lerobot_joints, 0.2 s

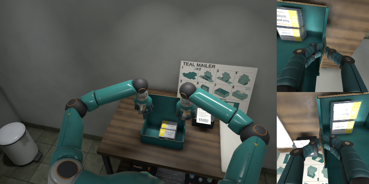R joints 97 47 -62 90 77 -93 -26, 572 -102 967, 23 0 -97, 2 100 0, 0, tips 0 -9 145, 12 4 144, -12 6 146. L joints 96 48 -59 92 76 -95 -24, 568 109 968, 23 1 -97, -5 100 0, 0, tips 0 8 146, 12 -4 146, -12 -8 147. Torso joints 443. Base. Camera -189 -107 1791, 72 23 -65, 26 -96 -6
{"right_j1.pos": 97.5, "right_j2.pos": 47.0, "right_j3.pos": -61.8, "right_j4.pos": 90.4, "right_j5.pos": 77.1, "right_j6.pos": -93.0, "right_j7.pos": -26.3, "right_grip.pos": 0, "right_thumb_x.pos": 0.0, "right_thumb_y.pos": -9.4, "right_thumb_z.pos": 145.0, "right_index_x.pos": 11.5, "right_index_y.pos": 3.6, "right_index_z.pos": 144.4, "right_middle_x.pos": -11.5, "right_middle_y.pos": 6.4, "right_middle_z.pos": 146.1, "left_j1.pos": 95.6, "left_j2.pos": 47.7, "left_j3.pos": -59.2, "left_j4.pos": 92.2, "left_j5.pos": 75.7, "left_j6.pos": -94.7, "left_j7.pos": -24.5, "left_grip.pos": 0, "left_thumb_x.pos": 0.0, "left_thumb_y.pos": 8.1, "left_thumb_z.pos": 145.6, "left_index_x.pos": 11.5, "left_index_y.pos": -4.0, "left_index_z.pos": 145.9, "left_middle_x.pos": -11.5, "left_middle_y.pos": -8.4, "left_middle_z.pos": 146.5, "t1.pos": 443.4, "forward.pos": 0.0, "left.pos": 0.0, "turn_left.pos": 0.0}

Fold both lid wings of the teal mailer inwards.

{"right_j1.pos": 97.6, "right_j2.pos": 46.2, "right_j3.pos": -61.9, "right_j4.pos": 90.2, "right_j5.pos": 76.6, "right_j6.pos": -93.4, "right_j7.pos": -22.1, "right_grip.pos": 0, "right_thumb_x.pos": 0.0, "right_thumb_y.pos": 13.0, "right_thumb_z.pos": 132.3, "right_index_x.pos": 11.5, "right_index_y.pos": -8.2, "right_index_z.pos": 138.9, "right_middle_x.pos": -11.5, "right_middle_y.pos": -9.4, "right_middle_z.pos": 138.2, "left_j1.pos": 95.6, "left_j2.pos": 47.1, "left_j3.pos": -59.0, "left_j4.pos": 92.0, "left_j5.pos": 75.6, "left_j6.pos": -95.0, "left_j7.pos": -20.8, "left_grip.pos": 0, "left_thumb_x.pos": 0.0, "left_thumb_y.pos": -15.1, "left_thumb_z.pos": 132.0, "left_index_x.pos": 11.5, "left_index_y.pos": 11.4, "left_index_z.pos": 138.2, "left_middle_x.pos": -11.5, "left_middle_y.pos": 9.1, "left_middle_z.pos": 137.6, "t1.pos": 443.5, "forward.pos": 0.0, "left.pos": 0.2, "turn_left.pos": 0.0}
